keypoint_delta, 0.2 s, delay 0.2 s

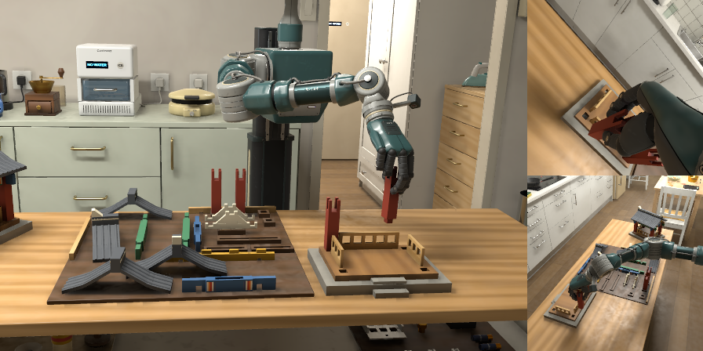R 282 322 1183, -3 100 -1, 34 0 -94, 19, tips 16 29 124, 24 63 125, 6 63 125, -11 43 56, -22 42 51. Base. Camera 480, 1 25 97, 100 -3 0

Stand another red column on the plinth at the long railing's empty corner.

R533513474509499486487499511t501514496i499491497m500495498r500500500l501500500 B500500500
